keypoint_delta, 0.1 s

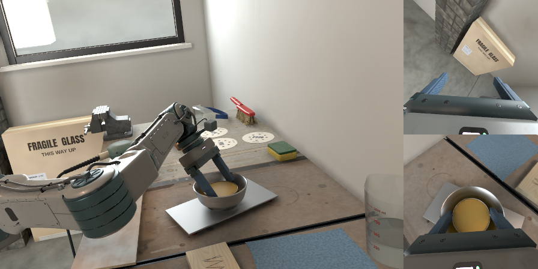R 2 432 822, 48 84 -27, -48 0 -88, 89. L -1048 310 1583, -14 73 67, 68 -42 60, 110. Camera 496, -4 33 94, 99 11 0

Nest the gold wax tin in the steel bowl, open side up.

R500503500495499491504499509 L500500500500500500500500500
